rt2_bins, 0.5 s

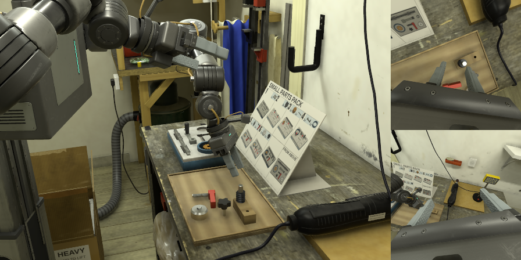R 515 -238 534, 82 37 -43, 53 -78 34, 110. L 585 44 136, 39 -14 -91, -30 -95 2, 46. Camera 549 -1079 722, -7 92 -38, 100 6 -4

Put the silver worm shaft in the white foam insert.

0 128 128 128 128 128 128 0 133 109 122 130 128 123 148
